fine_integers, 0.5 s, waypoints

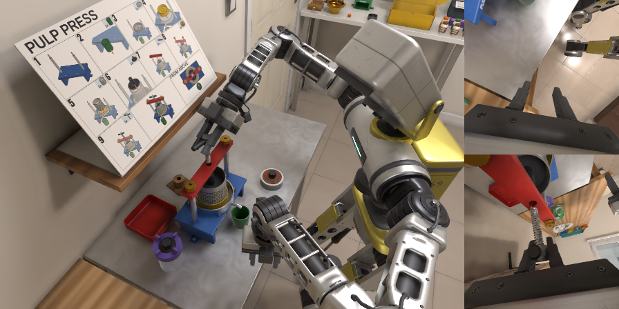R 513 -6 303, 53 58 -61, -74 68 0, 21. L 359 219 122, 0 -1 -100, -99 15 0, 45. Base. Camera 439 612 894, -1 -71 -71, -100 2 -1
51309,-600,30289,-9124,20763,4518,2107,35886,21924,12216,20439,-23827,85,4543,0,0,0

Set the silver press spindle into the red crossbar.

51319,-457,29768,-9113,20837,4549,1010,35884,21930,12217,20439,-23823,88,4543,-15,7,-1
